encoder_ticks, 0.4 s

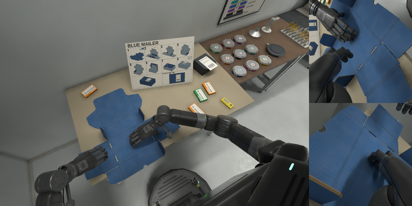R joints 47 11 -61 82 66 -66 -40, 423 81 -3, 0 2 -100, -2 100 2, 96, tips 16 -37 105, 21 130 107, 3 131 108, -13 131 105, -31 125 83. L joints 6 68 -3 108 90 -69 -80, 407 381 102, 37 17 -91, -6 99 16, 96, tips 15 36 106, 21 -130 107, 4 -130 108, -13 -131 104, -31 -125 83. Torso joints 279. Base. Camera 156 176 885, 45 -24 -86, -45 -89 1
2581,2177,1358,2977,2802,1302,1594,96,16,-37,105,21,130,107,3,131,108,-13,131,105,-31,125,83,2118,2821,2009,3279,3070,1262,1138,96,15,36,106,21,-130,107,4,-130,108,-13,-131,104,-31,-125,83,279,0,0,2048

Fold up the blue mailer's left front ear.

2577,2179,1356,2976,2797,1304,1599,96,18,-37,105,21,130,107,3,128,110,-13,131,105,-31,125,84,1803,2729,2327,3298,3067,1208,999,96,15,36,107,21,-129,107,4,-130,108,-13,-131,104,-31,-126,83,279,0,0,2048
